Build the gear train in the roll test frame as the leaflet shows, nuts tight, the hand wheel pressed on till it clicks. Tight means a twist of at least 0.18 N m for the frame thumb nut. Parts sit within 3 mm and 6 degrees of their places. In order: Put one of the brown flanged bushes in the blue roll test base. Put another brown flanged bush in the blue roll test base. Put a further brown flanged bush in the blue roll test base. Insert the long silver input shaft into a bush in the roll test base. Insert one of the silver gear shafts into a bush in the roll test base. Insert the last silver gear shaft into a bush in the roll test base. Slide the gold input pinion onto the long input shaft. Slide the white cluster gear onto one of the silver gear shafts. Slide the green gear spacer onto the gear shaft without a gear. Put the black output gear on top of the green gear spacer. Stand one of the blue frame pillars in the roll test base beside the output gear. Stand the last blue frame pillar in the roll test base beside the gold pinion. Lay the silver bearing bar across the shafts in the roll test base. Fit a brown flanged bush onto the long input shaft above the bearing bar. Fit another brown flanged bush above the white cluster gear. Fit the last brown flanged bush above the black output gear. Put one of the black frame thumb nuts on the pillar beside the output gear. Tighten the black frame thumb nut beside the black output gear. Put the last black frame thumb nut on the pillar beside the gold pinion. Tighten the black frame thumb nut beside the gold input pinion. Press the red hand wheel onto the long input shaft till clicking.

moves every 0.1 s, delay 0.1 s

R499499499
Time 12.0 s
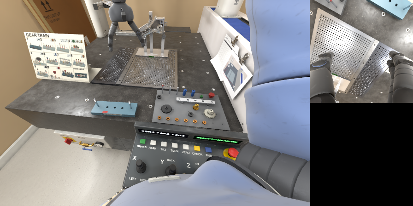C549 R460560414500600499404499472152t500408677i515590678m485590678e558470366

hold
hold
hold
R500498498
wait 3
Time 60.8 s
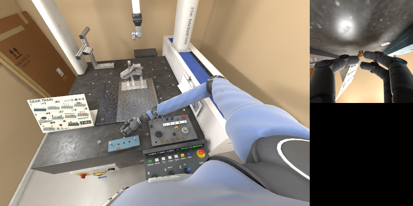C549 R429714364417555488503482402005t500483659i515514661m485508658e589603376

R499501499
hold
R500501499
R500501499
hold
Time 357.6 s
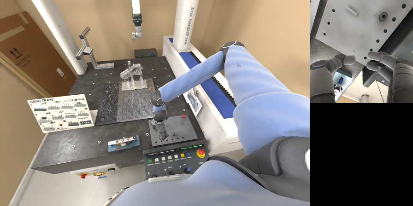C548 R508695346500600500565500424029t500474659i515525660m485525660e593561385

R543505506501482500500
R543505506501482500500
R543506505500482499500
R532505504500484500500e543505475
R521505503500486500500e536512478
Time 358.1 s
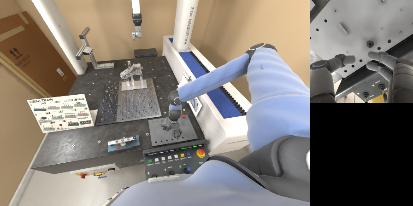C548 R531699350500600500586500449029t500474659i515525660m485525660e619559374

R517512502e526515482
R516519501501497499500
R509519501
R504516499500500500500
R500508499
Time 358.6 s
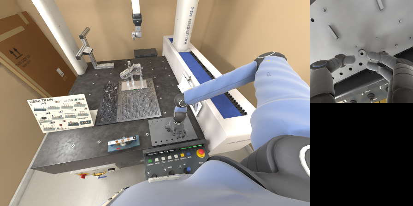C548 R539707351500600500591500459029t500473659i515525660m485525660e630566366

hold
hold
R500499498
hold
hold
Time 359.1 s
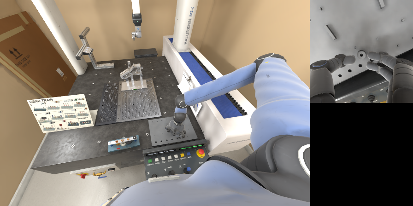C548 R539709351500600500591500459029t500473659i515525660m485525660e630567366

hold
R499501500500497500500
R499503501500495500500
R499507501500496500500
R499511500501498500500
R499512499
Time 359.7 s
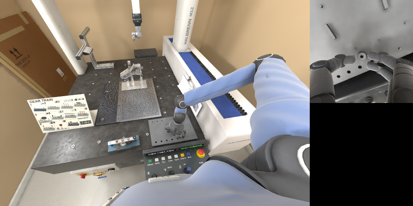C548 R539711352500600500593500463029t500473659i515525660m485525660e630568366

R500510498
R500506499
hold
Rt500505500i500496500m500496500
hold
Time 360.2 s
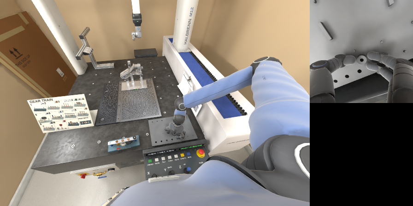C548 R539715352500600500593500464028t500474658i515524659m485524659e629571366

Ri500496501m500496501
Rt500503501i500496501m500496501
Ri500496501m500496501
Rt500498500i500495500m500496500
Ri500501500m500495500
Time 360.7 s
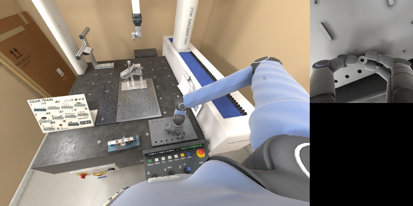C548 R539715352500600501593500464018t500479659i515519660m485519660e629571366

Rm500495500
hold
Rt500502500i500499500m500501500
Rt500505499i500496500m500500499
Rt500507498i500495499m500498499
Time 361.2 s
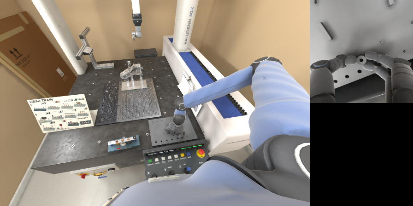C548 R539715352500600500593500464017t500477658i515519659m485514659e629571366

hold
Ri500495499m500496499
Rt500505498
Rm500496499
hold
R499493498
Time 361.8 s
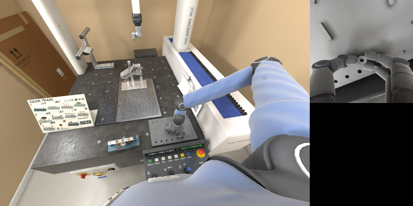C548 R539715352500600501593500464014t500479658i515517659m485515659e629571366

R499479498
R490469497e498482504
R474466494500501500500
R459473492
R449482490499502499500
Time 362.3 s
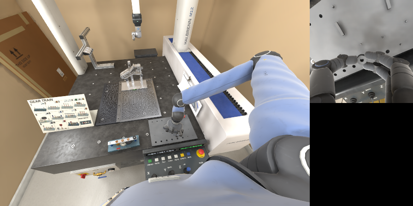C548 R532703350499600501593501463014t500479658i515517660m485515660e626566369

R446489489499502499500e442501529
R445491489500502500500e439500526
R446491489500502500500
R446491488
R446491488500502500500
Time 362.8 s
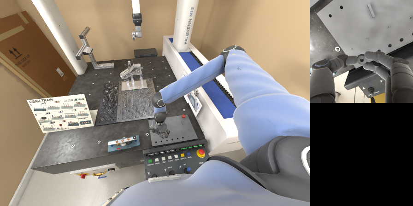C549 R504698345500600500591500460014t500479658i515517660m485515660e596566383

R446491488500502500500e442502512
R445491489500502500500e442499510
R446491489e445499507
R446491489500502500500e446499504
R446491489
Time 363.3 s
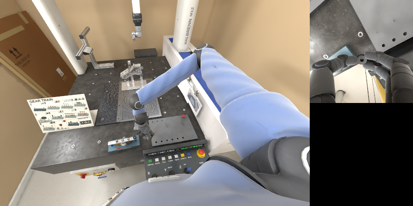C549 R476693340500600500590500457014t500479658i515517660m485515660e562566390

R446491489501502501500
R446491489501502501500e449497497
R446491489500502500500e441481495
R445491489500502500500i500495497e442479493
R445491489e448489490
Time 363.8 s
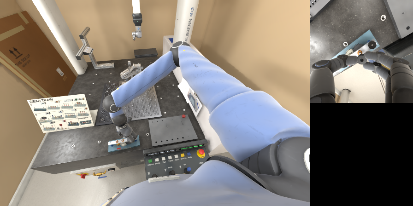C549 R446689335500600500588500453014t500479658i515517660m485515660e531563389

R447491490500502501500e456497489
R451493491500502501500
R457497491500502501500
R466506492
R475517494
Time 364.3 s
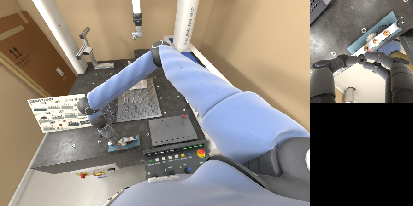C548 R421687331500600500587500450014t500479658i515517660m485515660e507560383

R484522496
R493520498
R498513499
hold
hold
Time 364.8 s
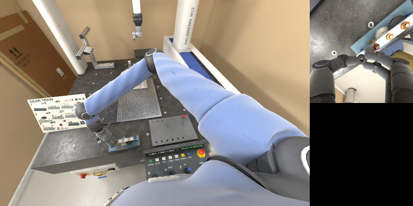C548 R416697330500600500587500450014t500479658i515517660m485515660e500567380

R500499499
hold
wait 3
R500499498
R500500497
hold
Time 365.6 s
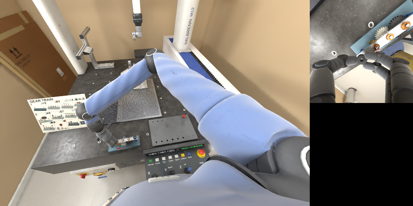C548 R416697330499600500587500450014t500479658i515517660m485515660e500568380

R500500498
R500500499
hold
R499500499
R499501498
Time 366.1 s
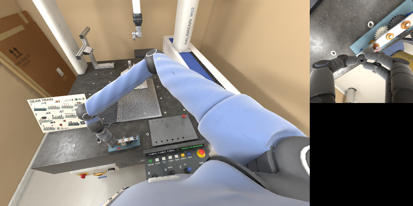C548 R416697330499600500587500450014t500479658i515517660m485515660e500568380

hold
R500500499
R500500499
hold
R499501499
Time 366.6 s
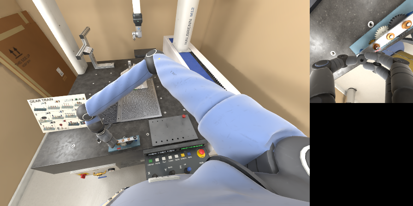C548 R416698330499600500587500450014t500479658i515517660m485515660e500569380

R499502499
R500503499
R500503499
R500502499
hold
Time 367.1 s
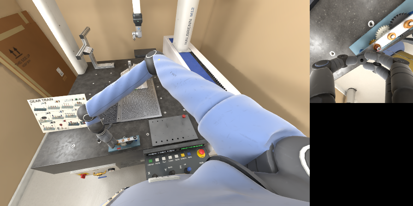C548 R416699330499600500587500450014t500479658i515517659m485515660e500570380

hold
R500499499500521500500t500504499i500497499e503507500
R500499499500541500500t500501500i500499500m500499500
R500499499500549500500t500499500i500501500m500501500
R501499499500550500500
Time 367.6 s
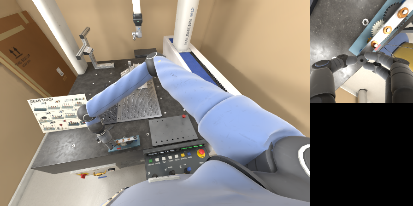C548 R416700330500600500568500427015t500479659i515517660m485515660e501573380

R500499498500550500500e507518499
R500500498500550500500t500501499
R500500498500549500500t500502499m500499500
R501500498500549500500i500499500m500499500
R500499498500549500500t500499499i500503500m500503500e505515498
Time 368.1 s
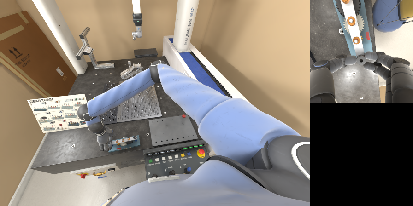C548 R417700330500600500483500401018t500477659i515518659m485516660e505583379

R500499497500549500500t500498499
R499499498500548500500t500498499m500503499
R499499498500523500500t500498499m500501499
R499499499501484500500t500499500i500501500m500501500
R499499499501459500500t500501500m500502500
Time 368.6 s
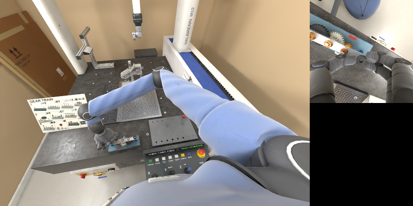C548 R417700329500600500419500441023t500475658i515520659m485519659e508590378

R499499500501451500500t500502501i500501500e495483503
R499499500500451499500
R499500499500451499500
R499500499500451500500
R499500499500452500500e494481502
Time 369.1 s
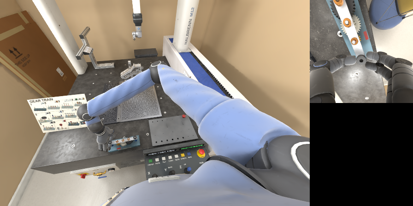C548 R416700330500600500490500400023t500476659i515521660m485521660e504582379

R499500499501452500500
R498500499500451500500t500501500
R498499498500450500500t500505498i500497499m500497499
R499499498500462500500t500509496i500494498m500494498
R500499499500499500500t500511494i500491496m500491496
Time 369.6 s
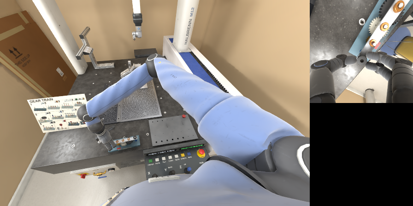C548 R416700330500600500572500431021t500477658i515521659m485521659e500573379

R500499499500534500500t500508496i500494498m500495498
R501499499500549500500t500507497i500494498m500496499e509519500
R501498499500552500500t500506498i500495499m500498500
R501499498500552500500t500505498i500496499m500499500
R502499498500551500500t500504498i500497499
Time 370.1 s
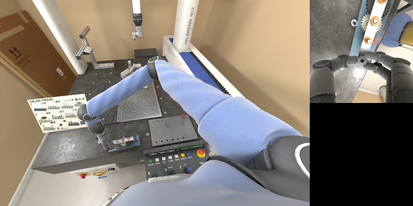C549 R416700330500600500534500406014t500480658i515518659m485516658e503578379

R502499497500550500500t500503498i500498499m500501500e509518499
R501499497500551500500t500502499i500499500m500501501
R501499497500550500500
R501499496500550500500t500501500i500499500m500499500
R500499496501546500500t500499500i500501500m500500499e503514497
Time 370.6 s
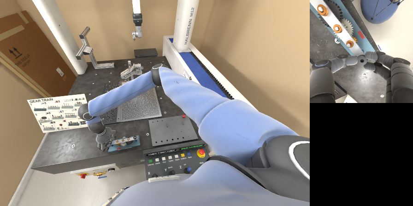C549 R417700330500600500446500416016t500479658i515518660m485517659e507588378

R499499497501514500500t500498500i500503500m500502500e500501500
R499500498501476500500t500498499m500502499
R499499499500456500500
R499499499500452500500
R499499499501451500500
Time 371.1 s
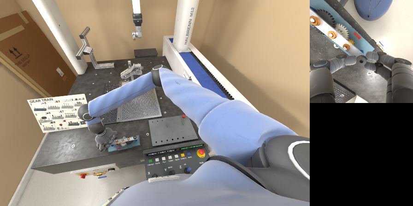C548 R417700330500600500444500417021t500476658i515521660m485519658e506587378

R498499499501451500500
R498499499500452499500e493481502
R498499499500451499500
R499499499500450500500t500501501i500498501m500500502
R500499498500449500500t500503500i500499500m500501501
